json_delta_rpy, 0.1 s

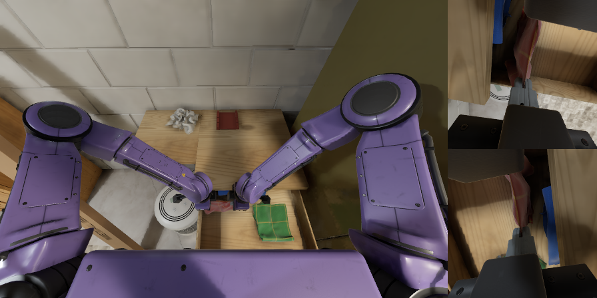R 310 -43 879, 7 19 -98, 100 0 7, 3. L 311 70 880, 8 -6 -100, -100 0 -8, 3. Base. Head 0 54. Camera 123 0 1528, 58 0 -81, 0 -100 0

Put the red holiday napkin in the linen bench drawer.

{"right": {"position": {"x": -8.7, "y": -0.1, "z": -1.7}, "rotation": {"roll": 0.3, "pitch": 0.5, "yaw": 0.0}, "grip": 0.05}, "left": {"position": {"x": -8.8, "y": 0.2, "z": -2.0}, "rotation": {"roll": 0.0, "pitch": 0.6, "yaw": 0.0}, "grip": 0.06}}
